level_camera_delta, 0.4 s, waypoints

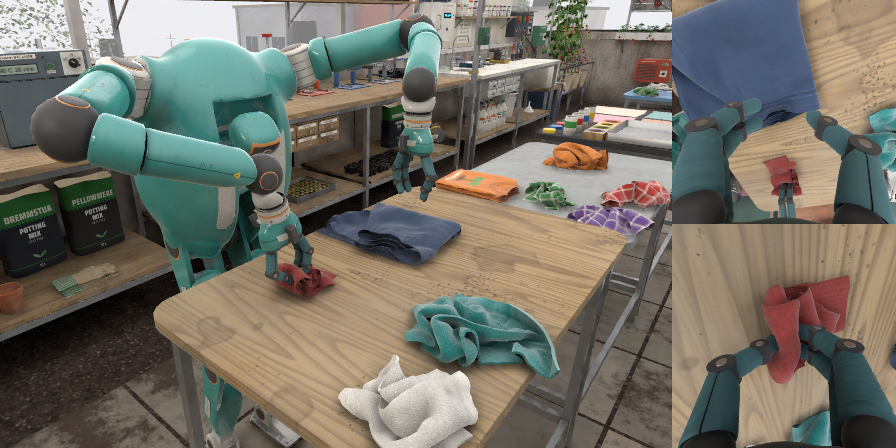R -92 475 844, 17 97 18, 65 -25 72, 8, tips 0 -10 143, 12 15 145, -12 15 145. L 175 365 1043, 0 100 0, 52 0 -85, 49, tips 0 34 146, 12 -33 147, -12 -32 147. Base. Camera 1317, 0 39 92, 100 1 0

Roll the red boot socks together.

R504490505489500509492t500518491i500483493m500483493 L500500500500499500499t500500500i500500500m500500500 B500500500
